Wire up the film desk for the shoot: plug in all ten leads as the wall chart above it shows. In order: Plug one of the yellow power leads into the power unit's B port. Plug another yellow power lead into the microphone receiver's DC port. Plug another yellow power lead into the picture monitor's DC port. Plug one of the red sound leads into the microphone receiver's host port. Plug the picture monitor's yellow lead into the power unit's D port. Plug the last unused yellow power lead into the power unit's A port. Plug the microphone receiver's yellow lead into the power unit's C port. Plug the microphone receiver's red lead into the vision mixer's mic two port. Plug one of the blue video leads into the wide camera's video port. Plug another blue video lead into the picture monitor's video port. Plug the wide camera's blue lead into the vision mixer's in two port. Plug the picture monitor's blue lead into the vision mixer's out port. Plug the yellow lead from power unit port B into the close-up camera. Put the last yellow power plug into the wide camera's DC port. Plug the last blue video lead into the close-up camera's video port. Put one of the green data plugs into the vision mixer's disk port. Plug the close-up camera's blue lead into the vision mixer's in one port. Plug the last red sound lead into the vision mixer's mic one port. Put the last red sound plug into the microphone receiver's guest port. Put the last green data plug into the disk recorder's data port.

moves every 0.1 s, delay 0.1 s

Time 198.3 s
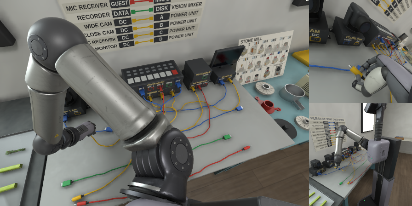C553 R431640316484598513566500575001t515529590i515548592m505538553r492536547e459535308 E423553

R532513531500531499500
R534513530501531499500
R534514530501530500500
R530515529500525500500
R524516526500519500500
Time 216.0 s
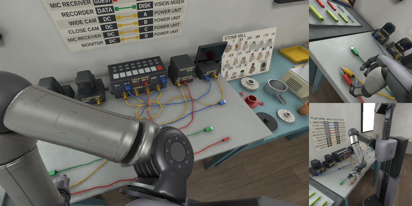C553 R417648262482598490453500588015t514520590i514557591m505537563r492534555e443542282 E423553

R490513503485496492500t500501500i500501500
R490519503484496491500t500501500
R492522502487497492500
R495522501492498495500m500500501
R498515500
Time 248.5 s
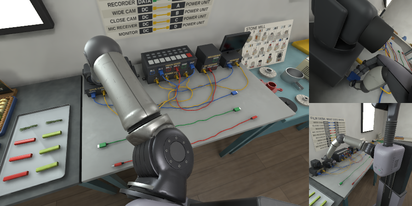C553 R458650388494597524596500528015t512519605i520547606m505547607r492537547e468553328 E423553

Rt502523494i498491496
Rt503525493i498490496m500486493
Rt504527491i498489495m500485492
Rt505528491
hold
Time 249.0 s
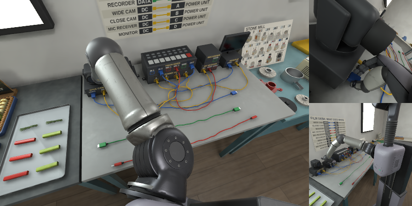C553 R458650389493597524596500528014t509519605i520546605m503547607r492537547e468554329 E423553

Rt506527491i498493497m503483490
R498501501t508536485i497489495m503479487
R495501502t508537484i497488494
R492502504t508537484m500478486
R490502507i496487493
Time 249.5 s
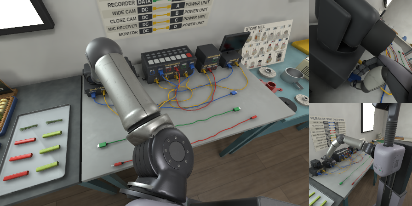C553 R458650390494597524596499528013t509521605i521544604m505548608r492537547e468555329 E423553

R488503509
R488504511
R488505511t509535485i493489495m497477487
R488506510
hold
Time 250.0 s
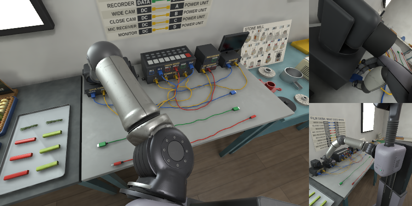C553 R456649392495597524596499527011t505523604i523544604m506549608r492537547e467558331 E423553

R490506508t512533486i495486493
hold
hold
hold
hold
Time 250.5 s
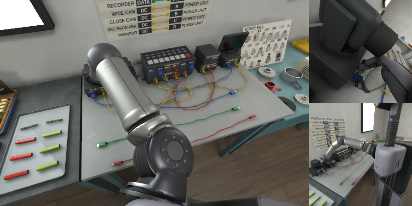C553 R455650392495597524597498526011t504524603i522544604m507550608r492537547e466559331 E423553

R495503502t511530488i494489495m496477487e498494497
R501501497t511528489i495490495m497478488
R504501495t511527490m497479488
Rt511526491i497489495m498479489
Rt510525491
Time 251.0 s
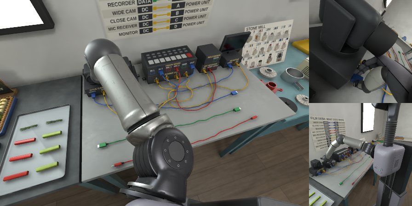C553 R457650390494597524596500528011t504524603i521545605m505551609r492537547e468555328 E423553

Rt510525492i497490496m499480490
R501500498t509521494i499491497m500482491
Rt506517495i499493497m500484492
Rt504517495
hold
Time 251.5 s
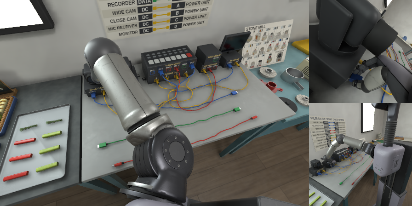C553 R458650389493597524596500528012t507523604i520545605m508550609r492537547e468554328 E423553

Ri499495498
R500498499
hold
hold
R500499499
hold
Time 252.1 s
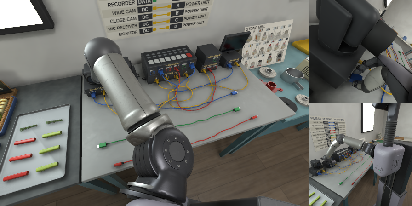C553 R458650389493597524596500528012t506523604i520545605m509550609r492537547e468554328 E423553

Rt504517496i499496499
hold
hold
R501498497
R503499494t504518495i500498499
R504499488
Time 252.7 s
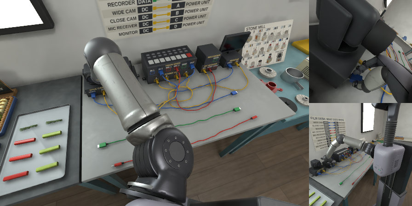C553 R458650389493597524596500528012t505523604i520544605m509550609r492537547e468554328 E423553

R506498480
R507496473
R509493467
R509491466t504518495m496483492
R508489466
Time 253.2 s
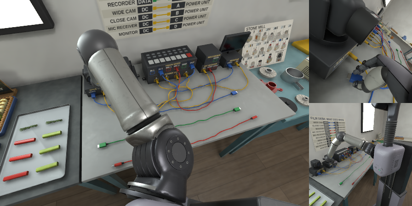C553 R460649380493597524596500528011t504523604i520544605m509550608r492537547e467548325 E423553

R506490473t505521494i499498499m495482491
R504494483t505518495i499499499m495483491
Rt505517496m497483492
R501499498i499496499m501484493
Ri500498500m495483492
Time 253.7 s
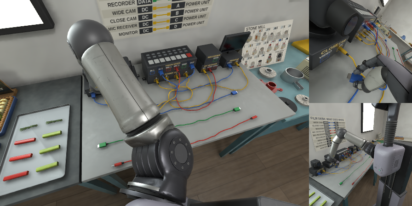C553 R462646372493597524596500528011t504523604i519544604m510550609r492537547e467541321 E423553

hold
R501498498e498499498
R507496491497500499500e503494498
R514496484494500498500e507490498
R519504479492500498500
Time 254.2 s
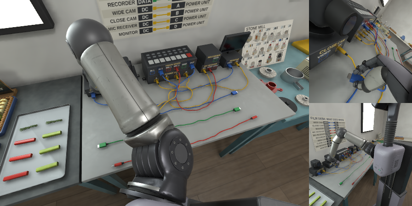C553 R464646370494597522596500528012t504523604i520544605m507551609r492537547e467541320 E423553

R521515479492500498500
R516524484494500498500
R509526491
R503519496
Rt503517495
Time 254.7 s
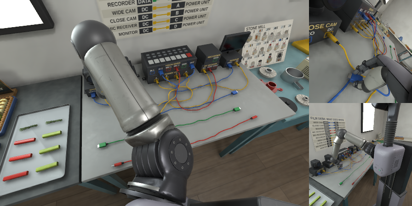C553 R470653364497599514596500528012t504523604i520544605m507551609r492537547e468542322 E423553

Rt510520494i498493497m497482491
Rt510523494i498492497m497481491
Rt510525492i497491496m496480490
R499504499t510526491i497491496
hold
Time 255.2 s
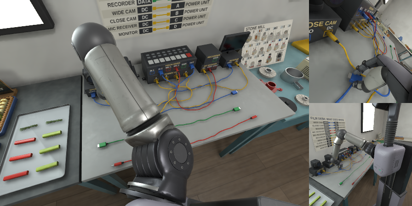C553 R470653364497599514596499528012t505522604i520544605m508549609r492537547e467544323 E423553

hold
hold
R499500500500500500500
hold
hold
hold
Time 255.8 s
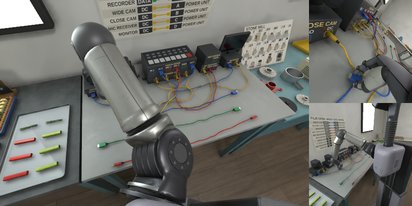C553 R470653364497599515596499528012t505522604i519544605m506549609r492537547e467543323 E423553

hold
R500499499
hold
hold
Rt508526492i498490496
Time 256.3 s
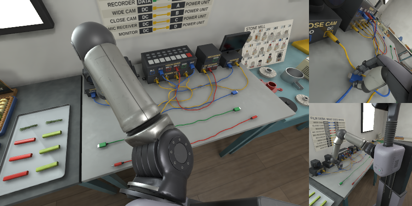C553 R470653364497599514596499528012t505522604i519544605m506549609r492537547e467543323 E423553

hold
hold
hold
hold
Rt506519495i498493497m498486493
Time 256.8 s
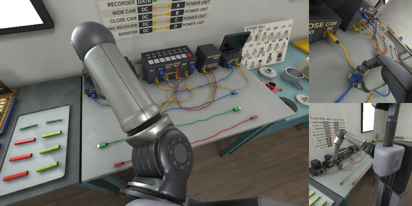C553 R470653364497599514596499528012t505522604i519544605m506549609r492537547e467543322 E423553

Rt502506499i500498499m500496498
Rt500499500i500501500m500501500
Rt500498500i500503500m500502500
Rt500497499i500504500m500503499
Rt501496500i500506500m500504499
